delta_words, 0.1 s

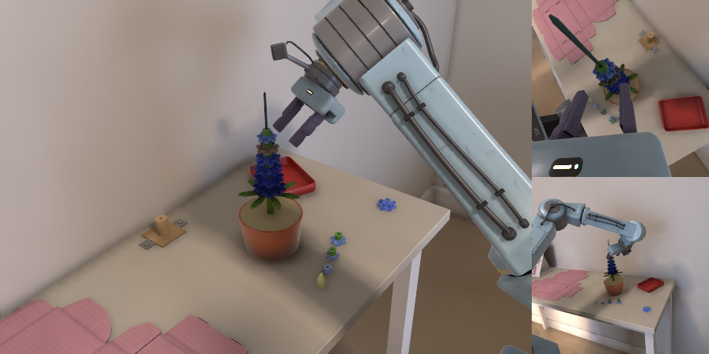R 8 438 862, -69 64 -33, -43 -1 90, 49. Camera 665, -2 53 85, 100 4 0

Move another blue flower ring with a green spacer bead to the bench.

R left 2 up 5 away 1 tipaway 0
